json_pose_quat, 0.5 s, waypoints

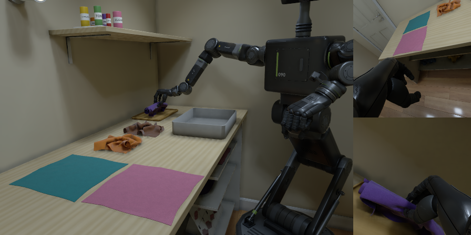R 307 -792 884, 35 -46 -81, 44 -68 58, 11, tips 15 24 125, 23 50 125, 3 50 127, -13 56 121, -28 49 109. L 424 241 943, 3 -13 -99, -90 42 -9, 19, tips 15 -23 124, 16 -70 125, 6 -43 74, -10 -40 66, -21 -39 59. Base. Camera 1149 658 1191, -55 -80 -24, -82 57 -2
{"right": {"position": [0.307, -0.792, 0.884], "rotation": [0.287, 0.911, 0.276, 0.107], "gripper": 0.011, "thumb": [0.015, 0.024, 0.125], "index": [0.023, 0.050, 0.125], "middle": [0.003, 0.050, 0.127], "ring": [-0.013, 0.056, 0.121], "little": [-0.028, 0.049, 0.109]}, "left": {"position": [0.424, 0.241, 0.943], "rotation": [0.022, 0.533, -0.843, 0.065], "gripper": 0.019, "thumb": [0.015, -0.023, 0.124], "index": [0.016, -0.070, 0.125], "middle": [0.006, -0.043, 0.074], "ring": [-0.010, -0.040, 0.066], "little": [-0.021, -0.039, 0.059]}, "base": [0.000, 0.000, 0.000]}

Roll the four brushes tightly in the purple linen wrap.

{"right": {"position": [0.302, -0.785, 0.883], "rotation": [0.275, 0.915, 0.278, 0.101], "gripper": 0.000, "thumb": [0.016, 0.041, 0.121], "index": [0.021, 0.042, 0.122], "middle": [0.004, 0.044, 0.124], "ring": [-0.012, 0.055, 0.122]}, "left": {"position": [0.424, 0.240, 0.944], "index": [0.016, -0.071, 0.125], "middle": [0.006, -0.044, 0.074], "ring": [-0.010, -0.041, 0.066]}}
